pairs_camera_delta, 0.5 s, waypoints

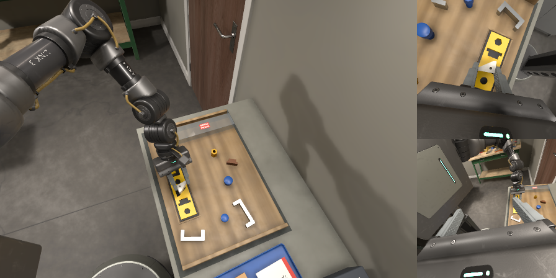R -16 282 216, -63 -43 64, 76 -50 41, 110. L -93 150 772, 22 83 51, -87 41 -29, 35. Camera 799, 4 -53 -85

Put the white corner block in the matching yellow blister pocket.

R: position x=+0 y=+0 z=+0 | L: position x=-6 y=+11 z=+11 rotation rx=-0.1 ry=+4.3 rz=+7.5 grip=-35
